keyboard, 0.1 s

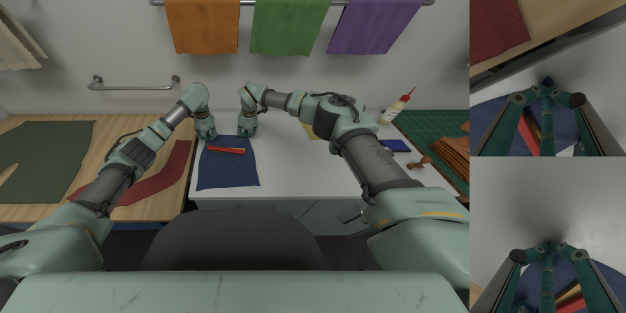R 56 529 554, 0 98 21, 3 21 -98, 0, tips 0 -6 147, 8 7 148, -6 2 143. L -126 529 529, 1 99 14, -12 -14 98, 0, tips 0 6 147, 6 -3 147, -9 -6 148. Base. Head 0 52. Camera 969, 0 79 62, 100 0 0

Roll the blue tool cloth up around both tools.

R> z9 L> f1 w1 z15
